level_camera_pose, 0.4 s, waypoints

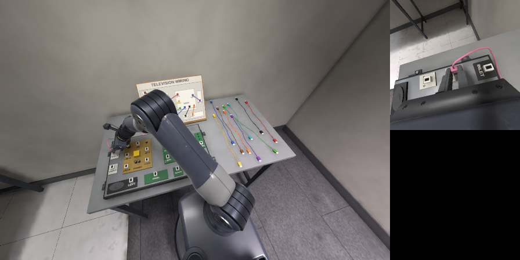R -455 630 374, -68 71 -19, -26 1 97, 15. Base. Head -15 51. Camera 722, 0 78 63, 100 0 0
R386658344432571481474501597015 B500500500 E500500

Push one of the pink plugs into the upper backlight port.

R386661344432571481474501597000
